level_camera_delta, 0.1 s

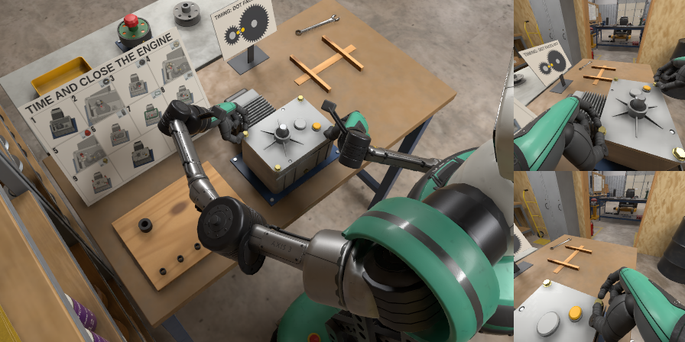R 200 920 660, -39 82 42, 74 0 68, 2, tips 20 34 107, 19 57 108, 7 45 63, -10 43 56, -22 42 51. L -26 922 640, 54 82 -17, -30 0 -95, 2, tips 17 -35 106, 20 -58 109, 7 -45 63, -10 -42 56, -22 -41 51. Base. Camera 1926, 0 87 50, 100 0 0

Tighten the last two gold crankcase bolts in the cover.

R500502500500506500499t500499500i500501500m500500500r501500500l500500500 L503501498499508500499t500501500i500499500m500500500r500500500l501501501 B500500500
